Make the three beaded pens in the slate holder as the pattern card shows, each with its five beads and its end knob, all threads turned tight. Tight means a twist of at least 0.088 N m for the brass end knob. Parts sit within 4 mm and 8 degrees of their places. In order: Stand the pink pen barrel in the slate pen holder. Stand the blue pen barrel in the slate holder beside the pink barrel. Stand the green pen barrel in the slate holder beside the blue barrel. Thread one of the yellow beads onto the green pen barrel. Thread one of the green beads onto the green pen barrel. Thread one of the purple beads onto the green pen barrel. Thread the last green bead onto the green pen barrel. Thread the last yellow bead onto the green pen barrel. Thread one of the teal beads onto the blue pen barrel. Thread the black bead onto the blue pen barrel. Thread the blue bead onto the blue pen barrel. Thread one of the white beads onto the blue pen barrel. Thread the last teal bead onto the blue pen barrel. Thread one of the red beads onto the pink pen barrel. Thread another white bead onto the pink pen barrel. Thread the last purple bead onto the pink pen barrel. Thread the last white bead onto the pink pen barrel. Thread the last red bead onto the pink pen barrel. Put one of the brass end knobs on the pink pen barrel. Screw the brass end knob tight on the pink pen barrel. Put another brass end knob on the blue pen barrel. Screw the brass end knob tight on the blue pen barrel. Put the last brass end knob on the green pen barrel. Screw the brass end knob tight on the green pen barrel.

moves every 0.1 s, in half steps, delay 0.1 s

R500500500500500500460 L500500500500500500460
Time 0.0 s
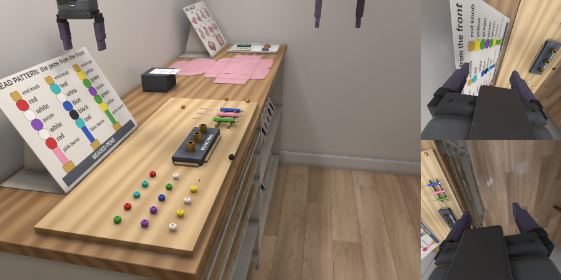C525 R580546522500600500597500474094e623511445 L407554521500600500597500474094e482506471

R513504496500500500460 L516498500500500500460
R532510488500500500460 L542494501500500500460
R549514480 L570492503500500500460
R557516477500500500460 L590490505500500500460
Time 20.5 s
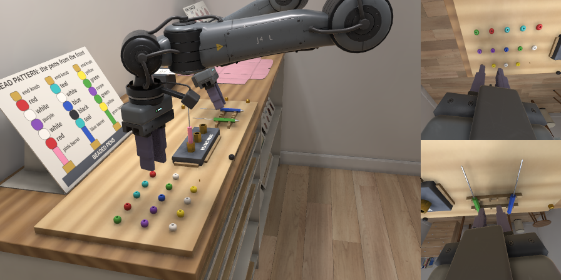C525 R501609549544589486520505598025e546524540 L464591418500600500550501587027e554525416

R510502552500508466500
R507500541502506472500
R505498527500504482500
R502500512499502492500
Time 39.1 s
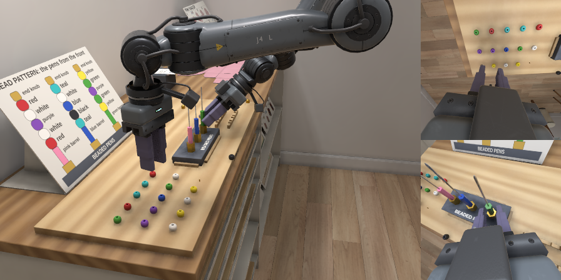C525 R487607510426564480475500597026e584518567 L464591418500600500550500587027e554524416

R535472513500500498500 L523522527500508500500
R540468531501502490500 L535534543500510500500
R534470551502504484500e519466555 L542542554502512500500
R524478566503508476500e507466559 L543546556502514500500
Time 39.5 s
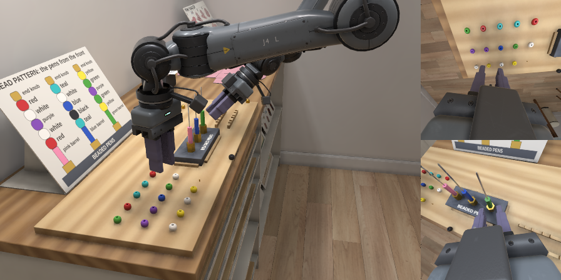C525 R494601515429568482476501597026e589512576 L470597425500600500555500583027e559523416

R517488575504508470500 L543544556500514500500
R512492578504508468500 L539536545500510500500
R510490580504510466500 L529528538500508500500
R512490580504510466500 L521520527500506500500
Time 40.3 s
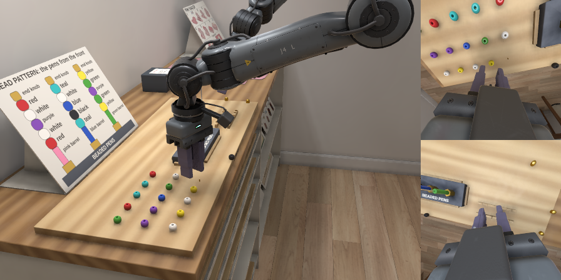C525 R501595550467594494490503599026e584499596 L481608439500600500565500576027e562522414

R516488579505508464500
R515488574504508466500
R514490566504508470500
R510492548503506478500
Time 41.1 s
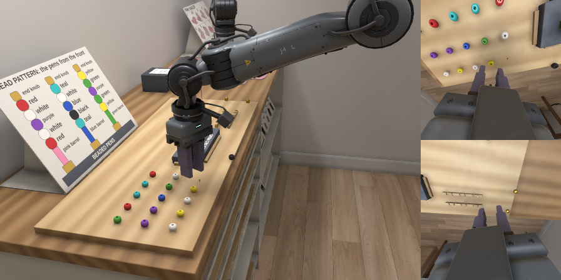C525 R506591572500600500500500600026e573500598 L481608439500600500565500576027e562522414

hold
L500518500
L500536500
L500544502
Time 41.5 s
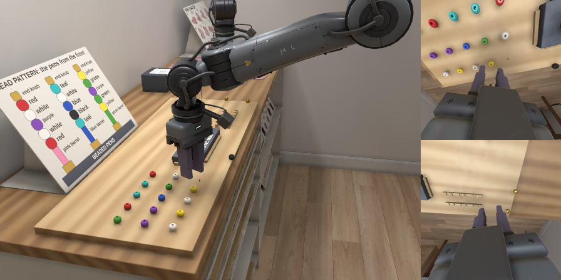C525 R506591572500600500500500600026e573500598 L481611439500600500565500576027e561523416

L502546502
L500536500
L500524500
hold
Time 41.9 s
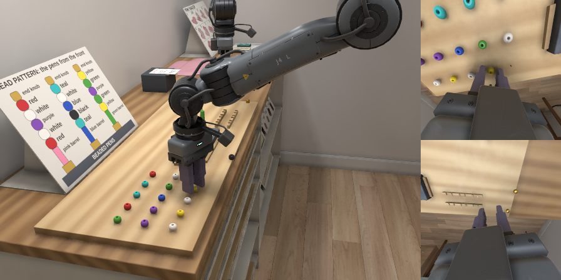C525 R506591572500600500500500600026e573500597 L481620439500600500565500576027e558523418

hold
L500500500502500500485
hold
L500500500500500500500
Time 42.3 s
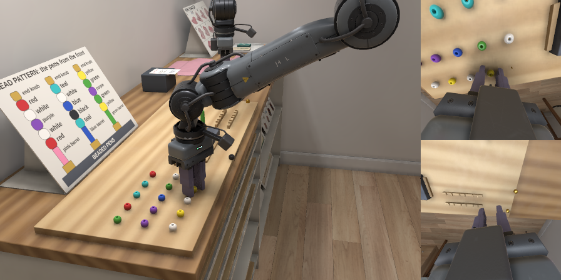C525 R506591572500600500500500600026e573500597 L482621439500600501565499576027e559523419

hold
L500500500
hold
L500500500500500500496
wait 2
L500478502
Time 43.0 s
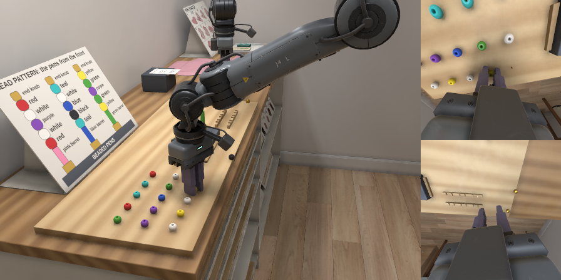C525 R506591572500600500500500600026e573500597 L482621440500600500565500576015e559523418

L501452508
L502436529
L502428549
L503424559
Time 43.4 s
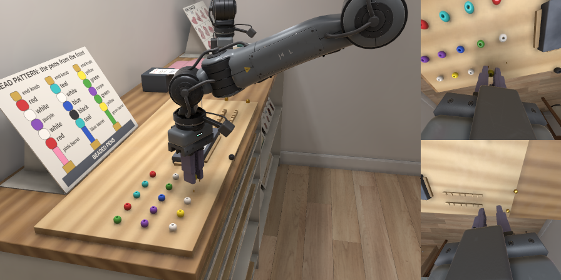C525 R506591572500600500500500600026e573500597 L482609444500600500565500576015e561523414

L504424563
L504426565
R500500500 L502426565
L502428567
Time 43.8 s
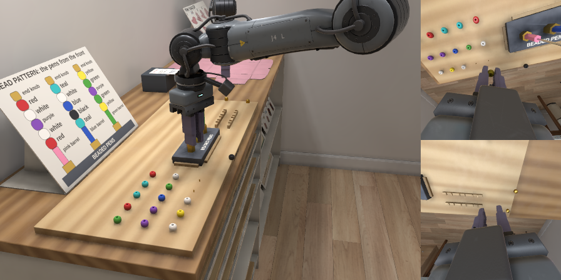C525 R506591572500600500500500600026e573500597 L483592458500600500565500576015e552524405

L503434571
L504446579
L505458587
L506472596
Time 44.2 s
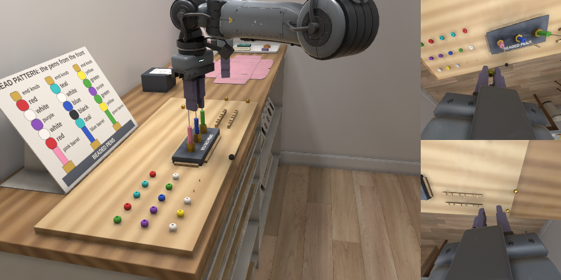C525 R506591572500600500500500600026e573500597 L484579474500600500565500576015e537525406

L506486598
L506492598
L506494596
L505496585
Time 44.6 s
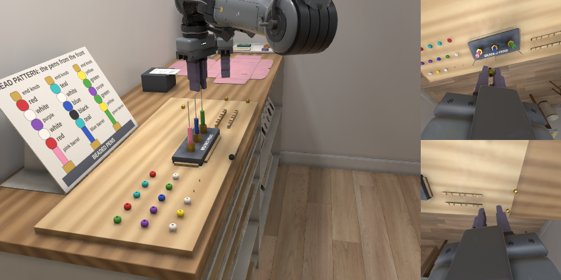C525 R506591572500600500500500600026e573500597 L485576496500600500565500576015e529525422

L503498569
L502498545
L503498527
L500500512
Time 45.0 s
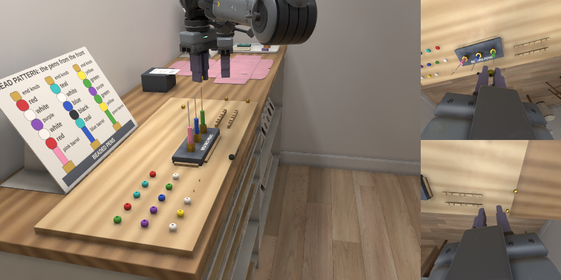C525 R506591572500600500500500600026e573500597 L486575510500600500565500576015e526524431

hold
hold
hold
L500516500
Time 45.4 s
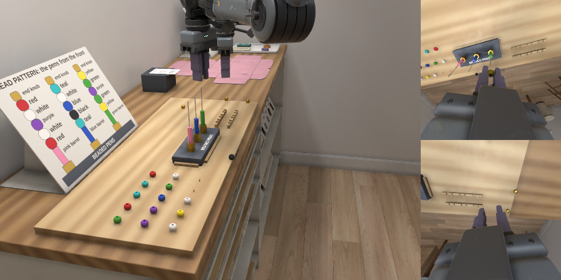C525 R506591572500600500500500600026e573500597 L486575510500600500565500576015e526524431

L500530500
L500532500
L500530498
L500542498
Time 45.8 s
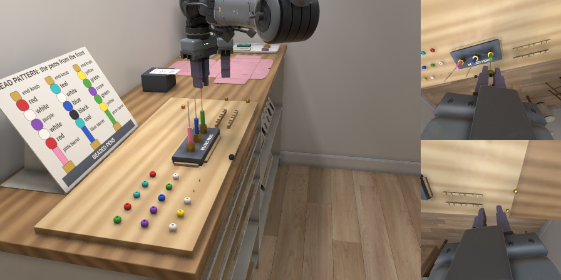C525 R506591572500600500500500600026e573500598 L486582510500600500565500576015e529524432

L500556500
L502560502
L500556500
L500540500
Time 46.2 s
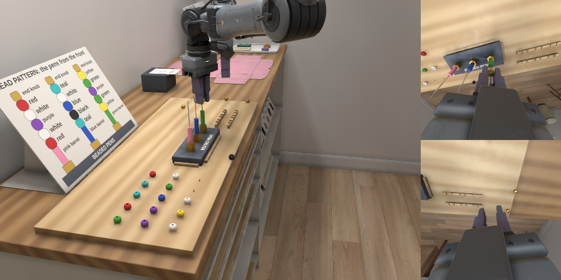C525 R506591572500600500500500600026e573500597 L487595510500600500565500576015e532524436

L500522500
L500510500
hold
L500500500
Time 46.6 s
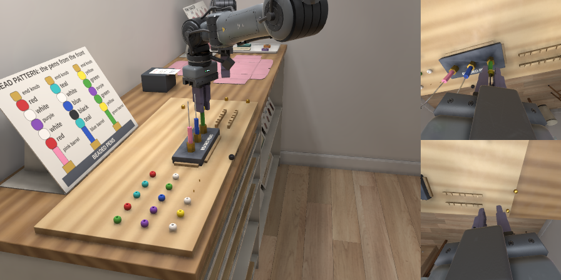C525 R506591572500600500500500600026e573500597 L487598510500600500565500576015e533523437

hold
L500500500500500500512
hold
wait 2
L500496500
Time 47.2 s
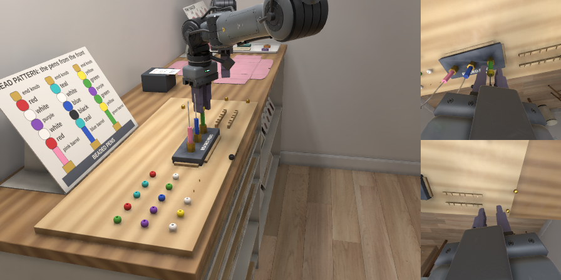C525 R506591572500600500500500600026e573500598 L487598510500600500565500576027e533523437

L500476500
L500450498
L498426498
L497416494
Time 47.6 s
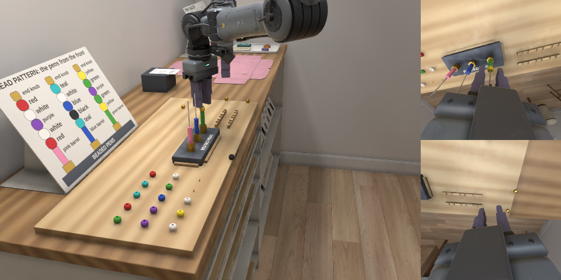C525 R506591572500600500500500600026e573500598 L487590510500600500565500576027e531524433

L490432466
L482456435
L477478414
L475494408
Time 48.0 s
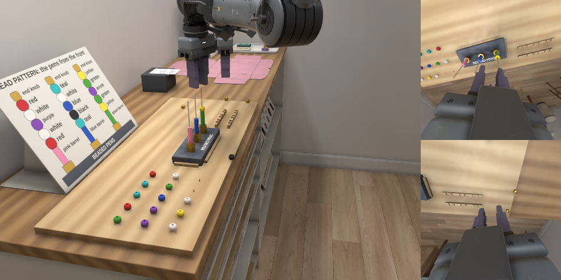C525 R506591572500600500500500600026e573500598 L484577501500600501565500576027e529525422

L474502406
L474502404
L474504404
L473510408
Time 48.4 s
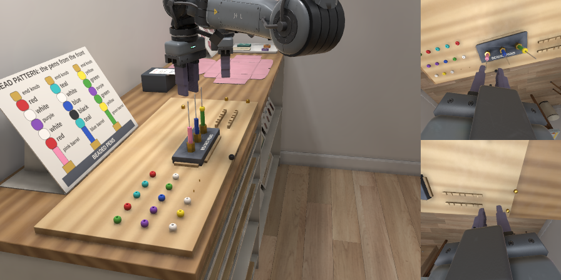C525 R506591572500600500500500600026e573500598 L478576479500600501565499576027e537526411

L475524412
L478540419
L481558429
L482570439
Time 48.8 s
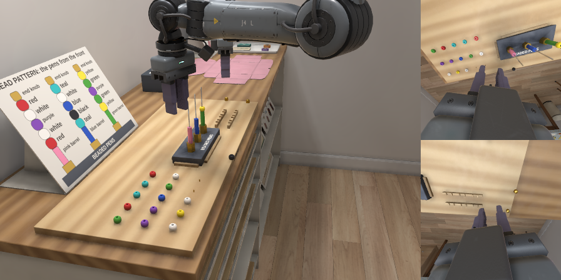C525 R506591572500600500500500600026e573500598 L472583460500600501565499576027e546525410

L483576445
L486578450
L489570456e504500533
L490558464
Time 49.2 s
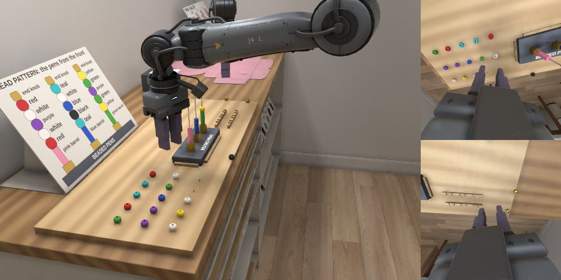C525 R506591572500600500500500600026e573500598 L469600448501600501565499576027e550525417

L491538477
L496520487
L497508494
L500504498
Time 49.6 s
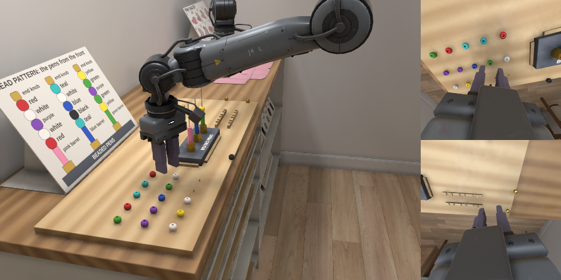C525 R506591572500600500500500600026e573500598 L467608443500600500565499576027e549525420

hold
hold
hold
L500516500
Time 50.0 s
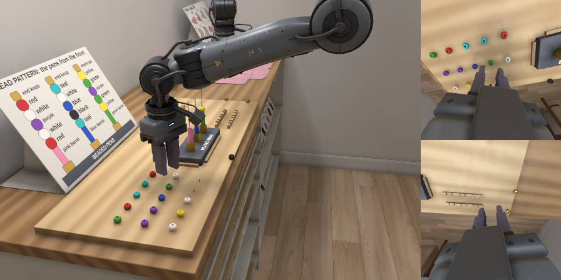C525 R506591572500600500500500600026e573500598 L467608443500600500565500576027e549525420

L500534500
L498544502
L498546502500498500500
L500536500
